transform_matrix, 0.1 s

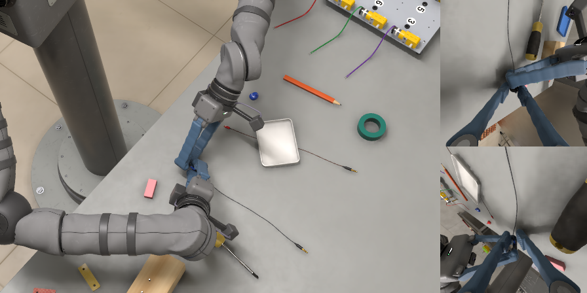R 461 -159 35, -35 70 -63, -13 -70 -70, 13. L 432 -150 44, -13 -70 -70, -13 -69 71, 20. Camera 772 -639 1341, -20 38 -90, 88 48 0
right matrix: 0.929 -0.133 -0.347 0.461 0.160 -0.698 0.697 -0.159 -0.335 -0.703 -0.627 0.035; gripper: 0.013
left matrix: 0.983 -0.131 -0.132 0.432 -0.186 -0.692 -0.698 -0.150 0.000 0.710 -0.704 0.044; gripper: 0.020

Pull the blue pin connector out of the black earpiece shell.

right matrix: 0.927 -0.127 -0.352 0.461 0.168 -0.700 0.694 -0.159 -0.335 -0.703 -0.627 0.035; gripper: 0.000
left gripper: 0.018
